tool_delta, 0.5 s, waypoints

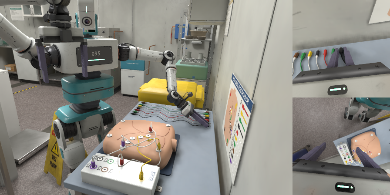R -282 165 663, 0 100 0, 74 0 68, 128. L 380 521 1013, 79 57 -22, -27 0 -96, 22. Base. Camera 538, 1 34 94, 100 -3 0

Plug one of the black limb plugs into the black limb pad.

R500500500 L516500488501497500479 B500500500
